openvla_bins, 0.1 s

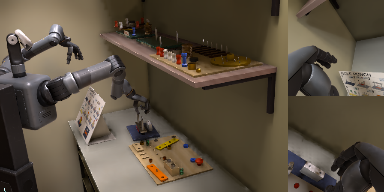R -12 100 2156, 9 94 32, 98 -14 14, 30, tips 17 23 123, 26 70 125, 6 70 124, -13 40 66. L -437 -226 2153, 7 94 33, -49 32 -81, 96, tips 17 13 122, 29 -106 123, 6 -107 125, -18 -107 121. Base. Camera 1779, -7 -94 -33

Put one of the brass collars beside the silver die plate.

135 129 116 128 126 127 81 128 128 128 128 128 128 128 128 128 128 128 128 128 128 128 128 128 128 255 128 128 128 128 128 128 128 128 128 128 128 128 128 128 128
